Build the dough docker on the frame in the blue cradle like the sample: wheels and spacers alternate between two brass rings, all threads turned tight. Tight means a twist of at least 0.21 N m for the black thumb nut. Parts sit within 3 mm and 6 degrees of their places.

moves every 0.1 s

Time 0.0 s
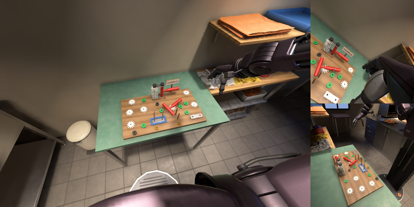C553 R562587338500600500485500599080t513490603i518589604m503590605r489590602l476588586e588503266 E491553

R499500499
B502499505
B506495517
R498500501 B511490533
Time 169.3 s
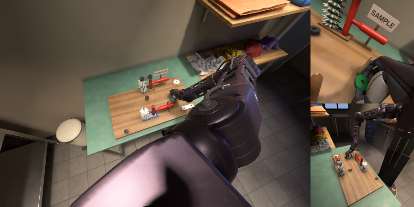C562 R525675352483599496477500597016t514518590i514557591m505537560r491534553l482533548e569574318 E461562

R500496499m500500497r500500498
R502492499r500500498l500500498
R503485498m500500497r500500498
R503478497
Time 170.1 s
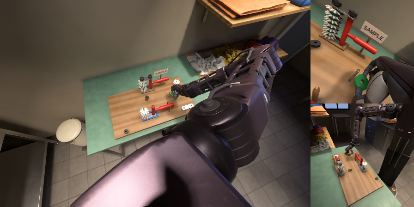C562 R526661350484599496475500597015t514520590i514558592m505537554r492534549l482534544e577563316 E461562

R478475485500471500500r500501499l500501500
R474476482500466500500
R477481484500469500500
R482486488499476500500
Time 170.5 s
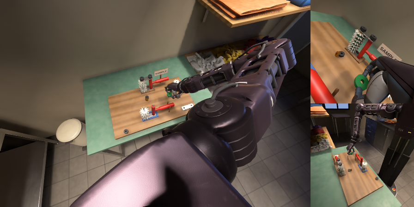C562 R518651344487599490438500578015t514520590i514558592m505538553r492535548l482535544e579558314 E461562

R484490490499480500500
R485490490500481501500
R486491489500481501500
R486492490500482500500
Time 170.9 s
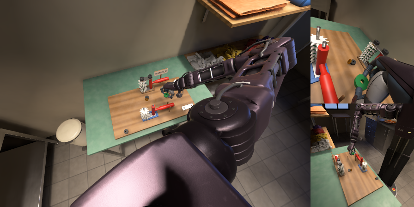C562 R513647340490599486420500559015t514520590i514558592m505538553r492535548l482535544e579557314 E461562

R486493490500482500500
R485493489500482500500
R485492488500481500500
R479490484500474500500
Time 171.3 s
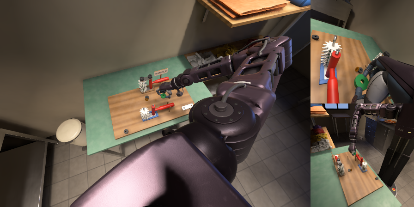C562 R508644336493599484408500539015t514520590i514558592m505538553r492535548l482535544e578557316 E461562

R472486479500464500500e485503514
R466484475500457500500e476504520
R466485475500456500500
R466487474500455500500
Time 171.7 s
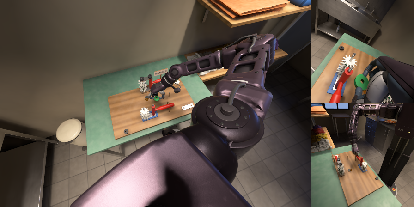C562 R498640329501599484400500495015t514520590i514558592m505538553r492535548l482535544e570559322 E461562

R466489474499455499500
R467493475500456499500
R468497477500458500500
R475504481500467500500
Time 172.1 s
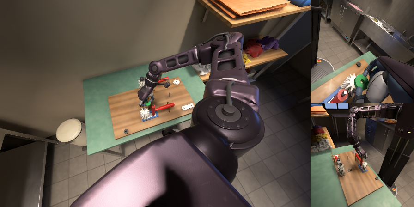C562 R484636319511599488425500434015t514520590i514558592m505538553r492535548l482535544e553563331 E461562

R483511486500477500500e465509510
R492511492500488500500
hold
hold
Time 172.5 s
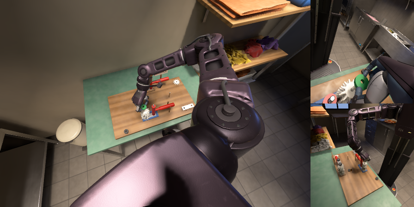C562 R480639315514599490441500419015t514520590i514558592m505538553r492535548l482535544e543566334 E461562

hold
hold
R499500499
R500502499
R500503499
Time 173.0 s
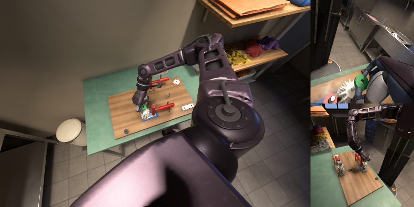C562 R480640315514599490441500420015t514520590i514558592m505538553r492535548l482535544e543566334 E461562

R500504499
R500505499
R500506499t501503499r500501499
R499505499
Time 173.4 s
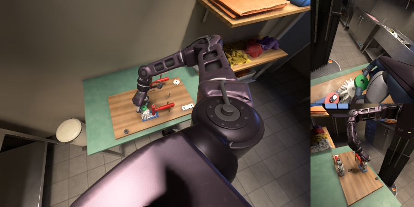C562 R480641315514599490441500419015t514520590i514558592m505538553r492535548l482535544e543567334 E461562

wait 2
R500500499
hold
Ri501494498
R500506499499500498500l500500499
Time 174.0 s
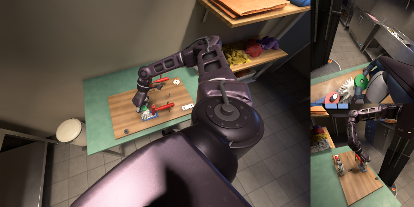C562 R480643315514599490441500420015t515520590i515558592m505538553r492536547l482535544e542567334 E461562

R500514499498500497500
R500518499498500497500
R500518499
R500512499
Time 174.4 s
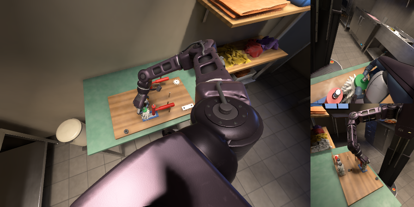C562 R481649315517598488441500420015t516520590i515558591m505538553r492536547l481535543e540571334 E461562

hold
hold
hold
hold
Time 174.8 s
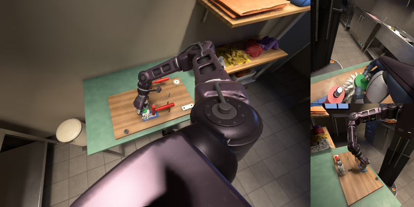C562 R480650315517598488441500420015t516520590i515558591m505538553r492536547l481535543e539572333 E461562

Rt499502499i500496499
Rt500501500i500499500
Rt500498500i500502500
Rt500496500i500504500
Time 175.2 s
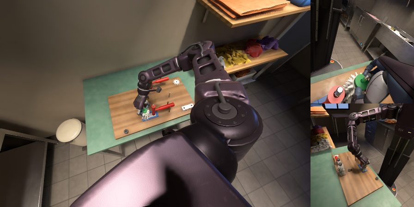C562 R480650315517598488441500420017t515519591i514560592m505538553r492536547l481535543e539572333 E461562

Rt499493500i499508499m500500501r500499501l500500501
Rt498490501i499511500m500499505r500500503
Rt498493501i499508500m500498506r500499503l501498504
Ri499503500m500499506r500499506l501497504
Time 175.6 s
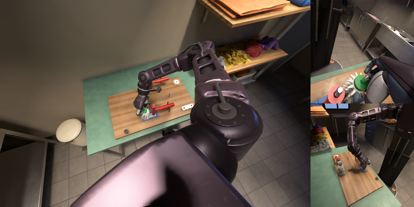C562 R480650315517598488441500420031t514509592i513570592m505536558r492535550l482534545e539572333 E461562

Rt499499500m500500504l501499504
Rm500501503r500499504l500500503
R499499499r500500502
R499498499m500500501r500500501
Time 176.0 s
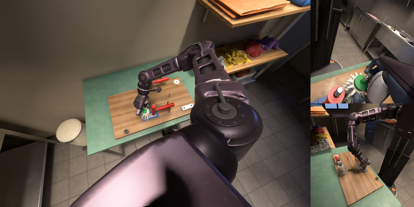C562 R480650315517598488441500420032t513508591i513570592m505537562r492534555l482533549e539572333 E461562

R499496499l500500501
R500492499
R501486500
R502481502500502500500
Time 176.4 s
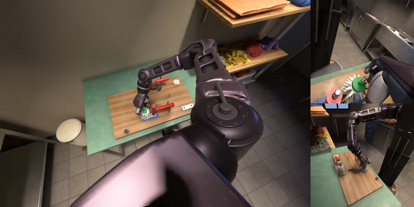C562 R481646316517598488440500420032t513508591i513570592m505537562r492534555l482533550e540570334 E461562

R506478506500506500500
R512477514501512501500e525483497
R519479521501518501500e534482493
R525483529502524502500e541483488
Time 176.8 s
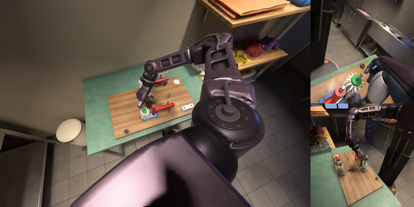C562 R486638322513598486427500432032t513508591i513570592m505537562r492534555l482533550e549564332 E461562

R529487535502529502500
R531491538503532502500
R532494539503533501500
R533497540504533501500
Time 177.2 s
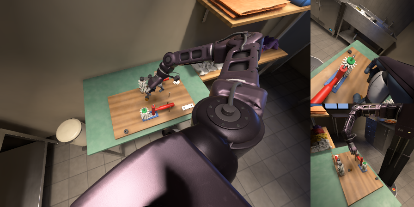C562 R498634337505599486405500469032t513508591i513570592m505537562r492534555l482533550e565559325 E461562

R533499541504534500500
R533502540504534500500
R533503540504534500500
R533505541504533500500
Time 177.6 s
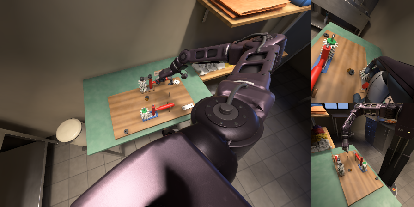C562 R511635354499600490401500514032t513508591i513570592m505537562r492534555l482533550e574557319 E461562

R533506540504533499500
R533508541504534498500
R532511540504533498500
R531514539503533498500
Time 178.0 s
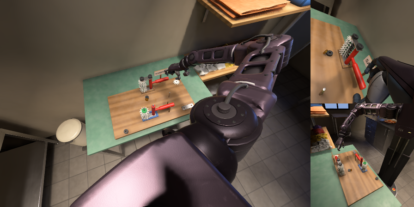C562 R524639370497600496417500556032t513508591i513570592m505537562r492534555l482533550e577556317 E461562

R530518538503532498500
R528524537503531497500e484508514
R525531534503528497500
R519538527502522498500
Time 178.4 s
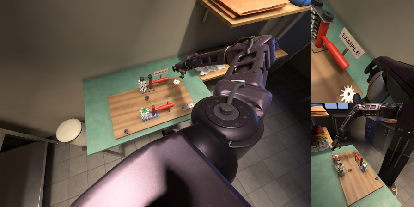C562 R535649384499600499446500584032t513508591i513570592m505537562r492534555l482533550e571559321 E461562

R512543517502514498500
R506543509501507498500
R502537503501503499500
R501530498
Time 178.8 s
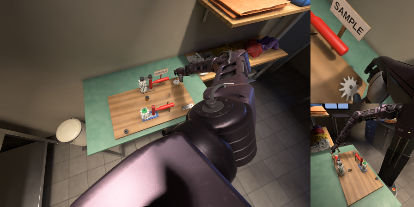C562 R538663388500600500454500589032t513508591i513570592m505537562r492534555l482533550e564572322 E461562

R499520497
R499510498
hold
hold
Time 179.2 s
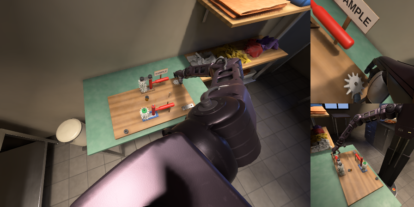C562 R538669388500600500454500589032t513508591i513570592m505537562r492534555l482533550e562579321 E461562

hold
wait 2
R497498498
hold
hold
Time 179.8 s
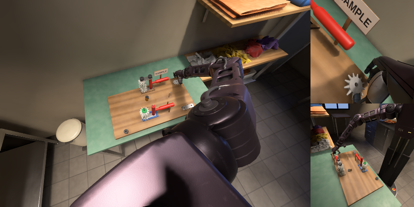C562 R538668388500600500454500589032t513508591i513570592m505537562r492534555l482533550e562578321 E461562

hold
R499504499500501500500
R499510499500502500500
R498513499
R498511498
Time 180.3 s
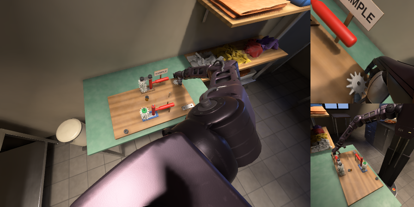C562 R538672388500600500456500590032t513508591i513570592m505537562r492534555l482533550e561582321 E461562

R499508498
R500504498
R500502499
hold
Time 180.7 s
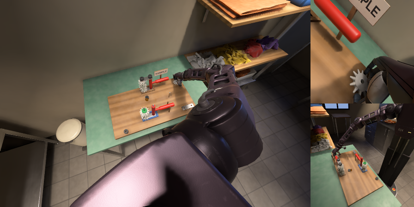C562 R538674388500600500456500590032t513508591i513570592m505537562r492534555l482533550e559585320 E461562

hold
hold
Rt501510499i501489500
Rt500503500i500498500
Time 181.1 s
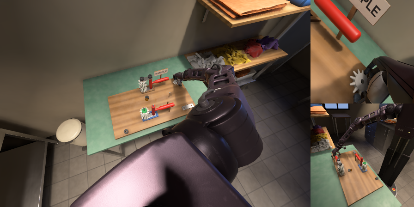C562 R538674388500600500456500590029t513510591i513567592m505537562r492534555l482533550e559585320 E461562

Rt500503499i500498499m500500498r500500498l501500498
Rt500503499i500498499m500500497
Rr500500498
R498498498m500500497r500500498l500500498
